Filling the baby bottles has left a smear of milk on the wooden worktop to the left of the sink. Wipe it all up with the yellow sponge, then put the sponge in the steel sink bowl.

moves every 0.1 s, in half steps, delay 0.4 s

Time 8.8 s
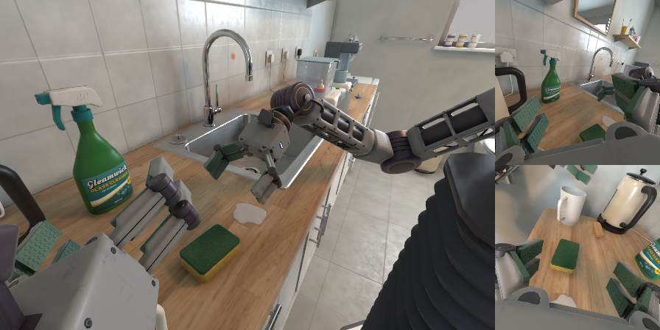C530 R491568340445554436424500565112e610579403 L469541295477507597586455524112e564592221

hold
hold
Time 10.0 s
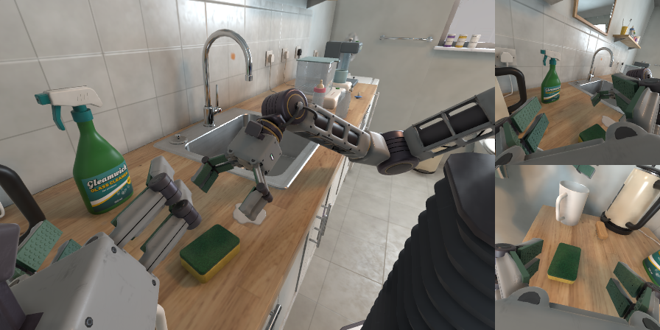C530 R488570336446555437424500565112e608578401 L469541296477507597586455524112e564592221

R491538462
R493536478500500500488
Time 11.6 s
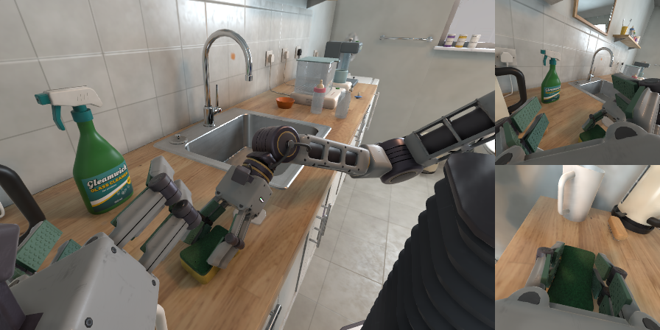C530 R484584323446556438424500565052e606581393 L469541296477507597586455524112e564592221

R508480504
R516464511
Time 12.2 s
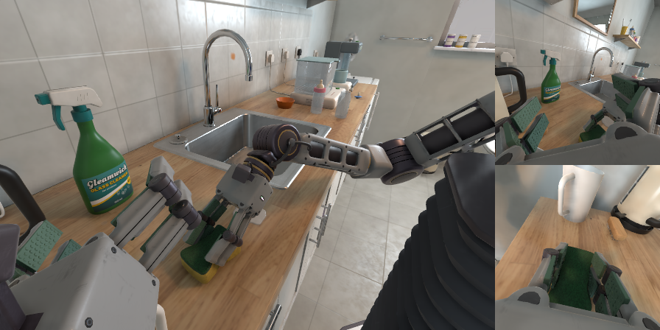C530 R484582323446557438425500566045e606580394 L468541295477507597586455524112e564592221

R572504554502500496500e559516539
R566504548e555510537
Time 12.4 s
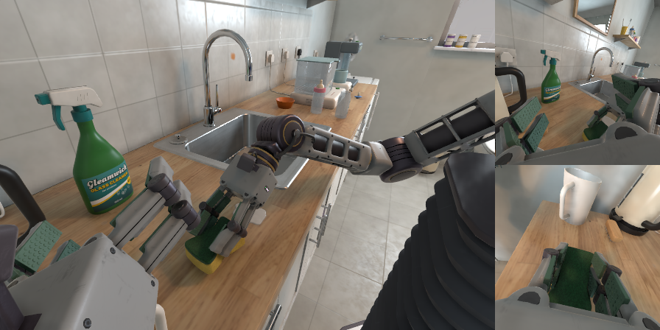C530 R488578326446557438424500566045e608580398 L468541295477507597586455524112e564592221

R552502536e543504528
R536502525502498499500e528502517
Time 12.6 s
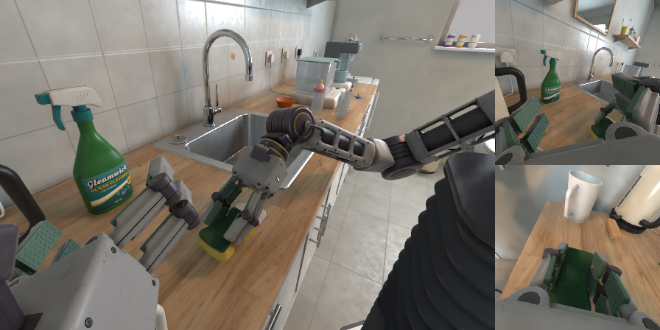C530 R495577331446558438424499565045e615583402 L469541296477507597586455524112e564592221

R518498514
hold
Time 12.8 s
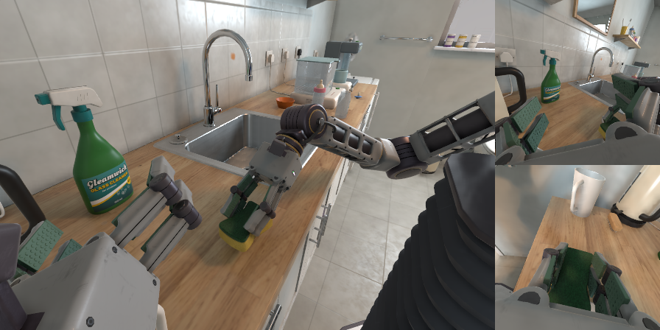C530 R501578335447559439425500566045e618583404 L469541296477507597586455524112e564592221

hold
R500518503
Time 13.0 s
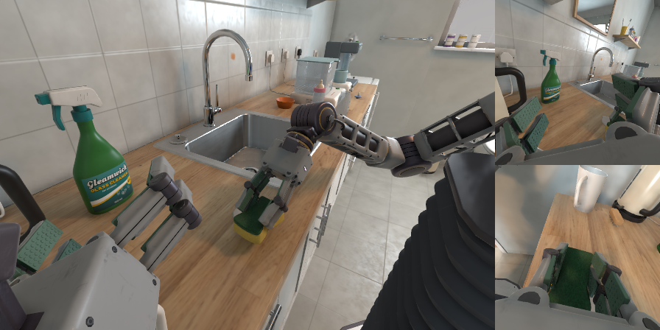C530 R508578340447559439424500565045e625584409 L469541296477507597586455524112e564592221

R496534508
R486530515
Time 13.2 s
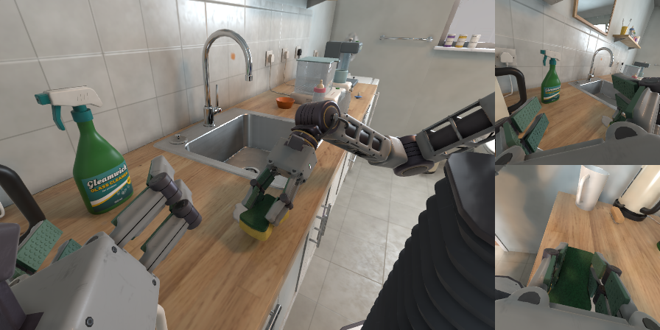C530 R509578341448559439424500565045e626584409 L469541296477507597586455524112e564592221

R473518525
R457508539498502501500
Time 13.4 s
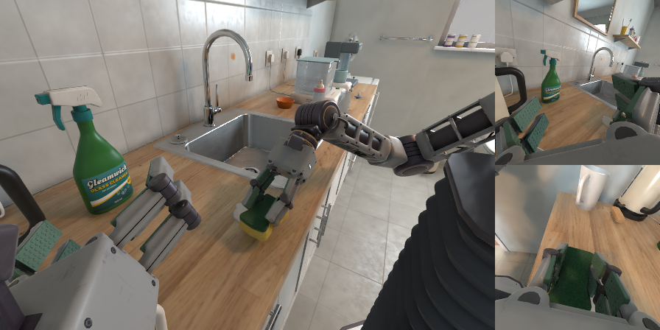C530 R509579341448559439424500565045e626584409 L468541295477507597586455524112e564592221

R444504552498502501500
R439502555
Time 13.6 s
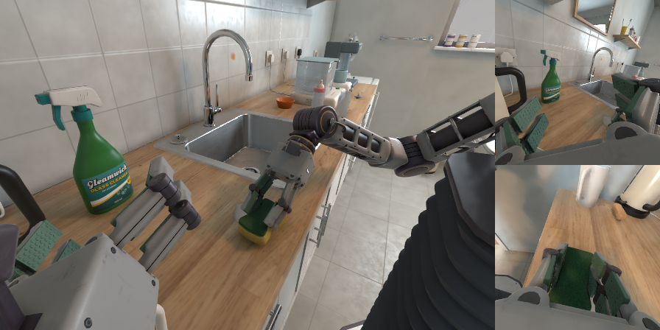C530 R508583342448560439424500565045e627585409 L469541296477507597586455524112e564592221

R448502551500500503500
R477502542
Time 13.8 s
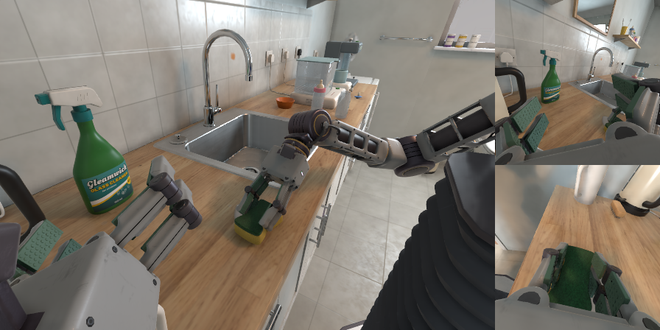C530 R504585345448559439424500565045e624584409 L469541295477507597586455524112e564592221

R510500527e511504504
R539500499503502500500e527514503
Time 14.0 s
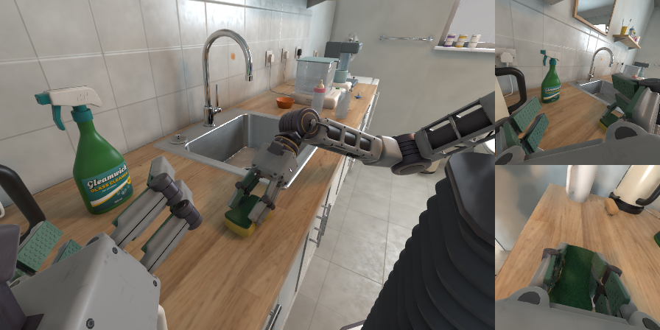C530 R498585351447559438424501565045e620581409 L469541295477507597586455524112e564592221

R556502471
R564502452503500498500
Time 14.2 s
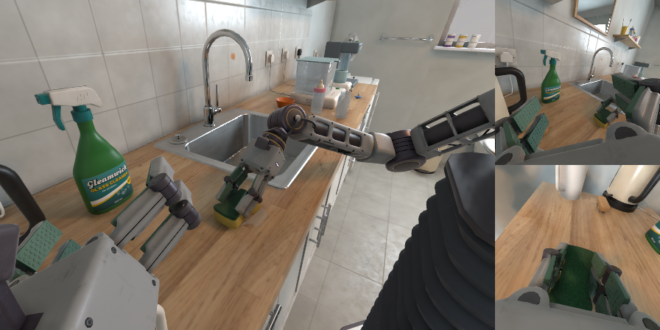C530 R493585356447558438424500565045e619580410 L468541296477507597586455524112e564592221

R566502448
R561502462
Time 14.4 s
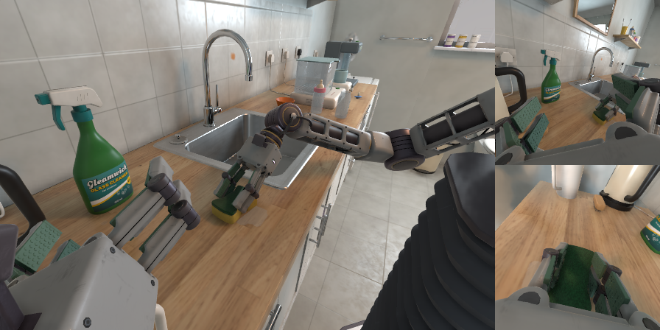C530 R495585358447558438424500565045e622581410 L468541296477507597586455524112e564592221

R548502484500498497500
R520500510
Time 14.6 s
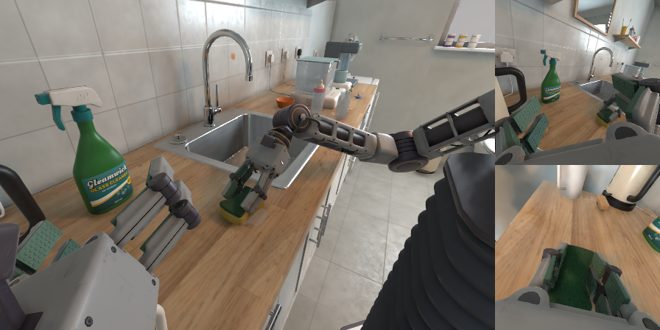C530 R501585354446558439425499566045e626583411 L469541296477507597586455524112e564592221

R491502532499500498500
R463502547e477492500
